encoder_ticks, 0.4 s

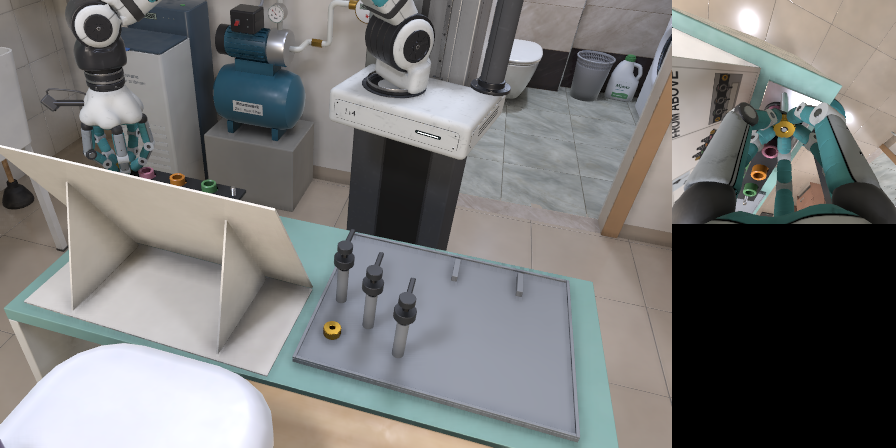R joints 29 34 87 1 59 168, 586 -290 124, 1 0 -100, -95 30 -1, 21, tips 0 -18 146, 18 -6 146, 11 15 146, -10 15 145, -18 -6 145. Torso joints 693. Base. Camera 1134 447 634, -71 -38 -60, -50 86 5
2379,2436,3034,2054,2718,3962,21,0,-18,146,18,-6,146,11,15,146,-10,15,145,-18,-6,145,693,0,0,2048

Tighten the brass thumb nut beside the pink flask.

2378,2437,3031,2053,2723,3966,22,0,-19,146,19,-5,145,11,16,145,-10,16,145,-18,-6,145,693,0,0,2048
